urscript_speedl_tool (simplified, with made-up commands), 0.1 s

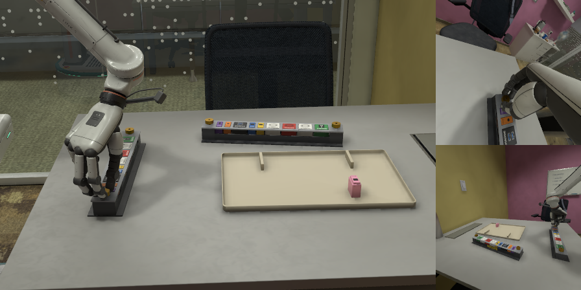R -280 673 1257, 1 100 -1, -55 0 -84, 15, tips 21 48 176, 34 85 177, 8 85 177, -14 58 82, -30 58 74. Base. Camera 741, -1 41 91, 100 2 0

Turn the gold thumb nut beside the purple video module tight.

speedl(in_tool([0.012, -0.001, 0.010, -0.01, 0.01, 1.83]), a=5)
rq_move(254)
set_thumb([0.000, 0.000, 0.000])
set_index([0.001, -0.010, 0.000])
set_middle([0.000, 0.000, 0.000])
set_ring([-0.001, 0.012, 0.000])
set_little([0.000, 0.000, 0.000])
set_base([0.000, 0.000, 0.00])
